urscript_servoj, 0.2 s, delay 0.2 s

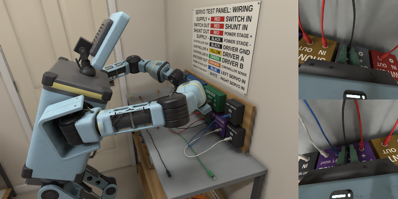R joints 126 21 -106 79 -101 67 -118, 662 -111 69, 42 0 -91, 0 100 0, 11. L joints 126 22 -106 79 -100 65 -118, 666 114 69, 43 -2 -90, -1 100 -2, 11. Torso joints 408. Base. Camera 185 -853 594, 20 89 -41, 96 -26 -7
servoj([2.1982, 0.3706, -1.8435, 1.3828, -1.7666, 1.1635, -2.0569]) # right
rq_move(229) # right
servoj([2.2042, 0.3795, -1.8545, 1.3763, -1.7511, 1.1371, -2.0563]) # left
rq_move(228) # left
set_torso([0.408])
set_base([0.000, 0.000, 0.0000])

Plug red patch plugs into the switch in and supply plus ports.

servoj([2.1994, 0.3798, -1.8452, 1.4017, -1.7863, 1.1506, -2.0370]) # right
rq_move(197) # right
servoj([2.2078, 0.3848, -1.8574, 1.3903, -1.7674, 1.1316, -2.0410]) # left
rq_move(197) # left
set_base([0.000, 0.000, 0.0004])
